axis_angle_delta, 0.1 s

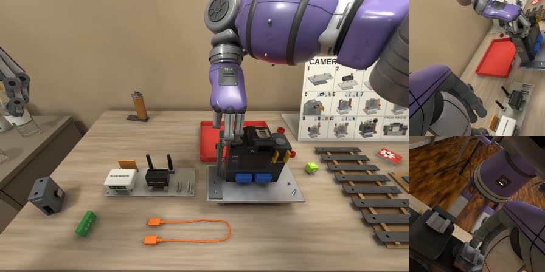R 479 -53 203, 0 2 -100, -100 2 0, 30, tips 15 23 124, 24 68 125, 6 69 125, -10 43 56. L 388 276 319, 0 0 -100, -77 64 0, 14, tips 15 -32 124, 23 -61 126, 7 -62 125, -10 -40 66. Base. Head 0 40. Camera 189 0 439, 77 0 -64, 0 -100 0

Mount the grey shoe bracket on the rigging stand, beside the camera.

right position: 0.0 0.0 0.0; gripper: 3.3; thumb: 0.0 0.0 0.0; index: 0.0 0.3 0.0; middle: 0.0 0.3 0.0; ring: 0.0 0.0 0.0
left position: 0.0 0.0 0.0; thumb: 0.0 0.0 0.0; index: -0.1 0.0 0.0; ring: 0.0 0.0 0.0
base: 0.0 0.0 0.0
